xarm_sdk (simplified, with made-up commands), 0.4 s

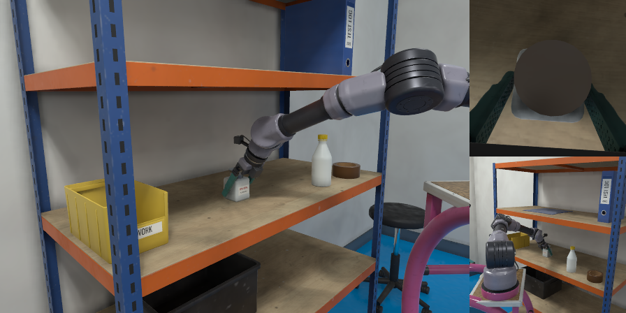R 501 706 32, 43 40 -81, 68 -73 0, 80. Camera -557 696 339, 98 1 -18, 1 -100 -1
arm.set_servo_cartesian([500.6, 705.6, 31.6, 180.0, -36.1, 43.2])
arm.set_gripper_position(848)

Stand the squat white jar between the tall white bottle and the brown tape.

arm.set_servo_cartesian([500.4, 705.6, 32.2, 179.9, -36.0, 43.2])
arm.set_gripper_position(773)
